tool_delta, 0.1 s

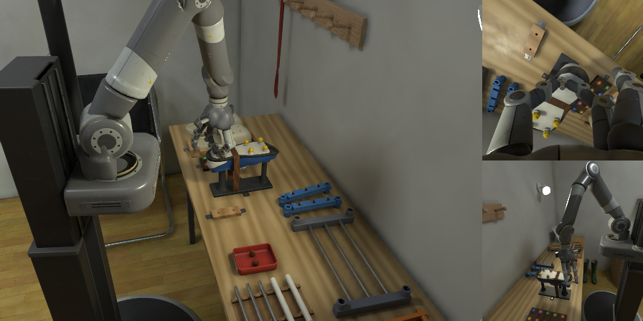R -64 745 1225, 0 100 0, -71 0 71, 12, tips 0 -19 175, 30 96 175, 0 16 178, -30 97 175. Base. Camera 937, 1 54 84, 100 -2 0

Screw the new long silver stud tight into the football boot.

R500499498500500494504t500497500i500501499m500502500r500501499 B500500500
